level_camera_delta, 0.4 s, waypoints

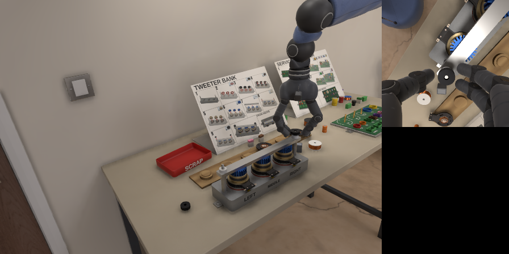R 311 385 767, 0 100 -1, -91 1 42, 36, tips 0 -30 176, 15 29 178, -15 29 178. Base. Camera 1382, -4 40 92, 99 11 0

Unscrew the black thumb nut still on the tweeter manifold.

R500500500500500500477t500511500i500489500m500487500
